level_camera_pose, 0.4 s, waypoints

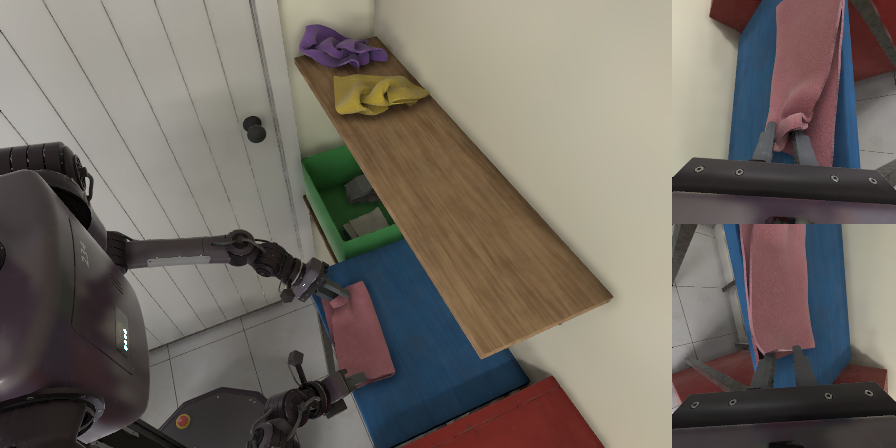R 1 972 304, 62 64 45, 64 -75 18, 22. L -31 972 514, 82 54 -21, -57 80 -17, 20. Base. Camera 1800, -4 79 61, 100 5 0
R500743326562564545564425518022 L492743379582554479443580483020 B500500500

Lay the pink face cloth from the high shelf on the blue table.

R497738321562565543566427517023 L485742384581556480441579483022
